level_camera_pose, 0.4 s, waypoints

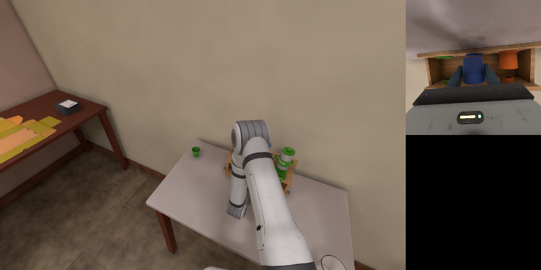R 253 802 557, 51 35 78, -84 1 55, 49. Base. Camera 856, 0 65 76, 100 0 0
R563701389551535578416501555049 B500500500

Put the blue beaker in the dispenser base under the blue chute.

R566701394551535578416501554047
